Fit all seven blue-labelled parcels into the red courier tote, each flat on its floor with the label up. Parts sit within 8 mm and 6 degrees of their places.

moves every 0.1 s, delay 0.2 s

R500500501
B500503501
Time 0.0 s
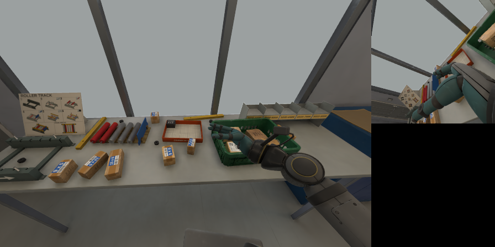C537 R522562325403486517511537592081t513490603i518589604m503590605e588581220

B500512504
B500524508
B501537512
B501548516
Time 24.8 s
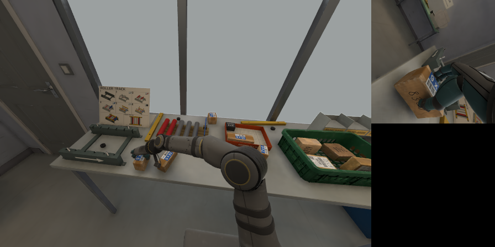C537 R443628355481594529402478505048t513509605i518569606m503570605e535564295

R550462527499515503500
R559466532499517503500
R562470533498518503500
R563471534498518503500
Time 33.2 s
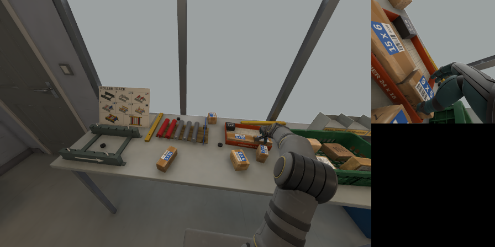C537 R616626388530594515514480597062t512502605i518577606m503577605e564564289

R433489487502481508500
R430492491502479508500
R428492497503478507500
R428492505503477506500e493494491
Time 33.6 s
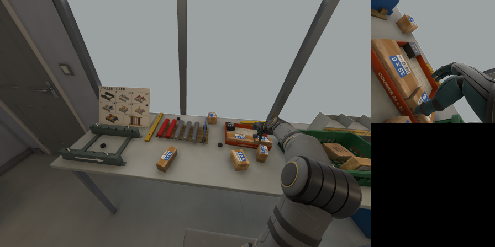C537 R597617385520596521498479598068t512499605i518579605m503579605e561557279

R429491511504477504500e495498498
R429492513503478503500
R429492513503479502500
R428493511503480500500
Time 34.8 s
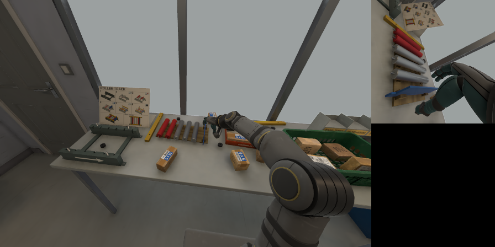C537 R528611390502594533440474576068t512499605i518579605m503580605e552556281

R431515480499486492500
R434516474499486491500
R438517467499486491500
R442517459498486490500
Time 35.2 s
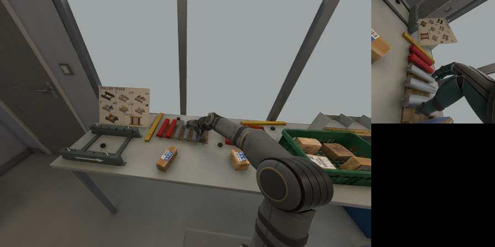C537 R505615385505594534427480565068t512499605i518579605m503580605e546556282

R446516454498486490500
R450516452497487489500
R454516453497488490500
R463516462497490492500
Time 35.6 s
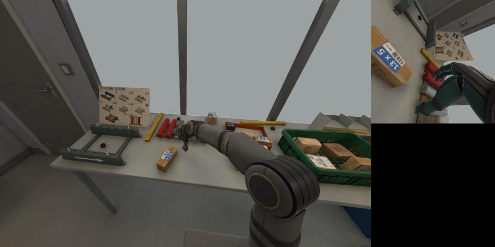C537 R489620375509594533417489555068t512499605i518579605m503580605e541555280

R474515473498493494500
R486511485
hold
R499502498500499500500
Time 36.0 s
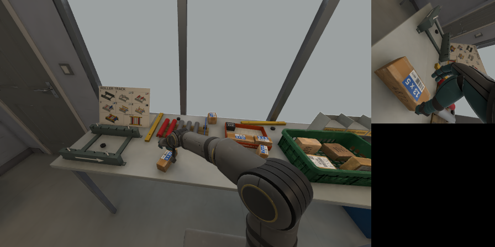C536 R476625362515594532411499545068t512499605i518580605m503580605e536554277

hold
hold
hold
hold
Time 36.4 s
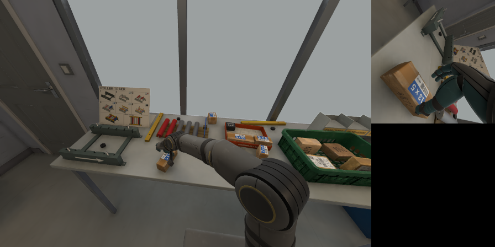C536 R474627360515593532410500543068t512499605i518580605m503580605e536554277

R501506500t500502500i500498500
R501512500t500504501i500496501m500499500
R501518500499500500500t500501500i500497500m500498500
R501518500t500501500i500498500m500499500
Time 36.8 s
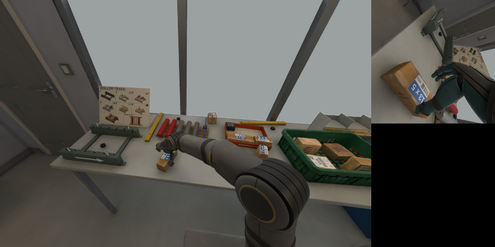C536 R474628360515594532410500543066t512500605i518579605m503580605e536554277

R501518500t500504500i500496500m500499500
R501515500t500500499i500499500m500498500
R501511500t500501500i500498500m500499500
R501506500t500505500i500497500m500497500
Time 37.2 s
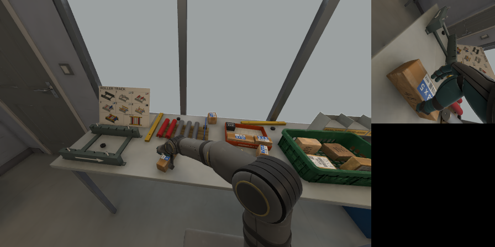C537 R474633360515594531410500543061t513503605i518574605m503578605e535555280

Rt500501500i500501500m500498500
Rt500501500i500498500m500498500
Rt500503500i500495500m500495500
Rt500504500i500495500
Ri500495500m500495500
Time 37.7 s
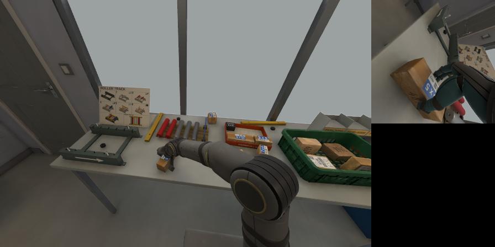C537 R474636360515594531410500543056t513505605i518573605m503575605e535555281

Rt500499500i500501500m500495500
Ri500501500m500495500
Rm500498500
Rt500505500i500497500
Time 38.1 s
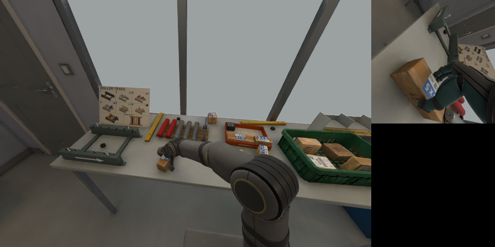C537 R474636360515594531410500543050t513507605i518570605m503569606e535555281

Rt500510499i500494499m500499499
Rt501513499i500492499m500498499
Rm500497499
Rt500511499i500492499m500494499
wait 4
R502499501
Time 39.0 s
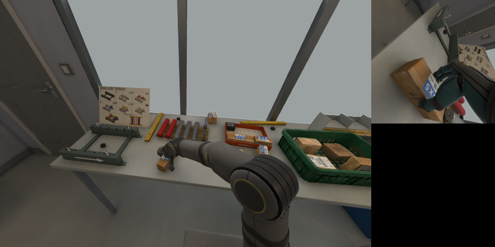C537 R474636360515594531410500543046t513509604i518567605m503568605e535555281

hold
hold
R501499500
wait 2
R501491500
R501483501
R503471504500499502500
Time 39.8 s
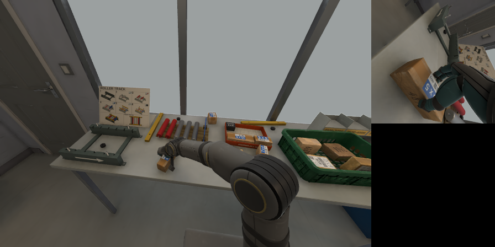C537 R475636360515594531410500543046t513509604i518567605m503568605e535555281

R506464510500498503500
R511458521500496507500
R517455532499494511500
R525453535499493515500
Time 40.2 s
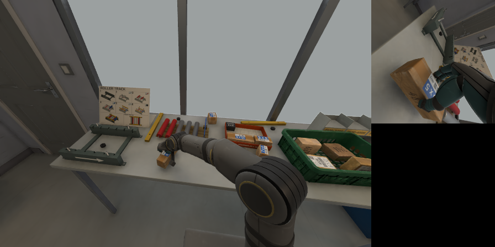C537 R475627362513594531409499542046t513509604i518567605m503568605e536554279

R532451532500492515500
R536450525501492514500
R536452518501493510500
R530459513501494507500
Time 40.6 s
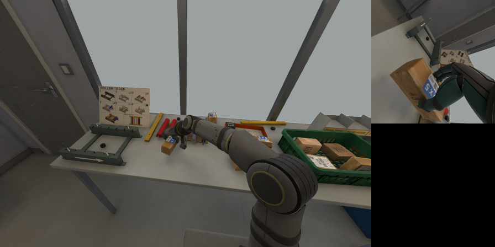C537 R482613371497595531408486536046t513509604i518567605m503568605e544556282

R523469509501496504500
R514481505
R508490502500499501500
hold
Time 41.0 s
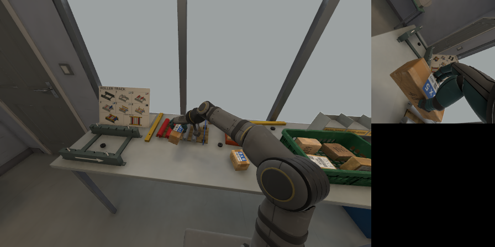C537 R491600376488594532407478529046t513509604i518567605m503568605e550556283

hold
hold
hold
B501496500
B503488500
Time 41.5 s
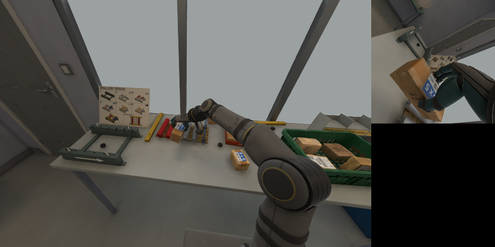C537 R492599376487594531407478529046t513509604i518567605m503568605e550556283

B506478500
B509469500
B511461500
B513454500
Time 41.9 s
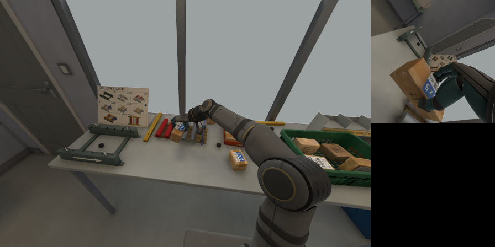C537 R494602379487594532407478529046t513509604i518567605m503568605e553560286

B515447500
B517441500
B518436500
B519433500
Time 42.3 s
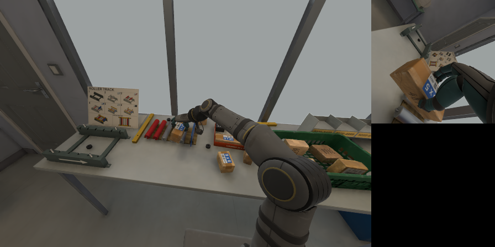C536 R496599377487594531407478528046t513509604i518567605m503568605e554557284

B520430499
B520428499
B520427500
R501499500 B520428500
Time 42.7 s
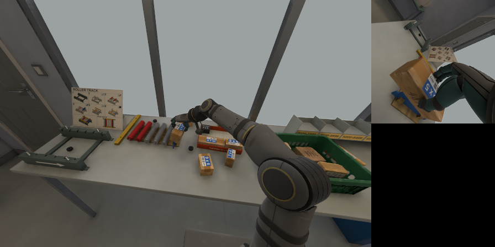C536 R499600379487594531407478528046t513509604i518567605m503568605e562558287

B520431500
B519434500
B517438500
B516443500
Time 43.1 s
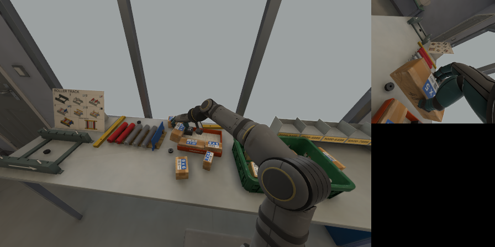C537 R500602375487594531407478529046t513509604i518567605m503568605e561560282

B514450500
B512457500
B510465500
B508474500
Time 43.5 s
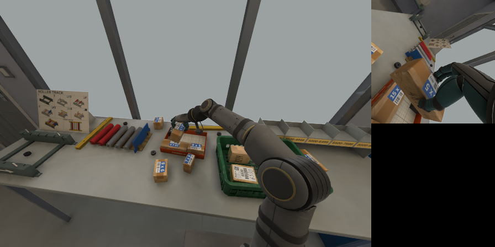C537 R498599375487594531407478529046t513509604i518567605m503568605e558556283

B505483500
B502492500
hold
hold
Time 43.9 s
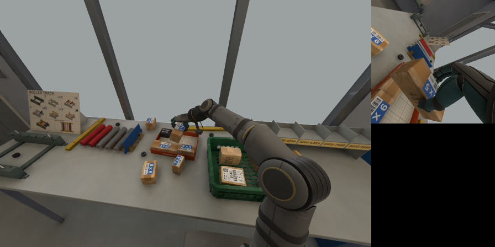C537 R491601374487594531407478528046t513509604i518567605m503568605e549558281

hold
hold
R508505506500499499500
R516511513501498498500
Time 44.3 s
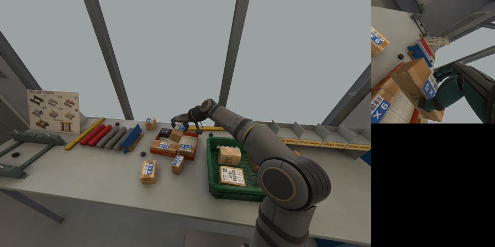C537 R490601374487594531407478528046t513509604i518567605m503568605e549558281

R526520523501497494500
R533527530502496491500
R536530534502496486500
R536530534502496483500
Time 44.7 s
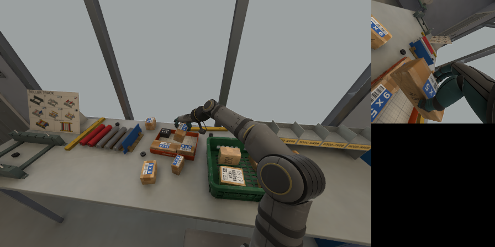C537 R496606379491594532405482525046t513509604i518567605m503568605e551561286

R528526527502497484500
R520522518501498488500
R511514509501499493500
hold
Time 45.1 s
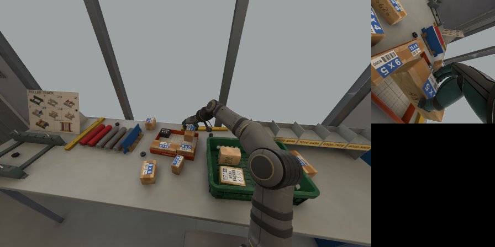C537 R506615389505594534402498521046t513509604i518567605m503568605e550567294

hold
hold
hold
R500505500501501500500t501512499i499493500m501496500
R500511500
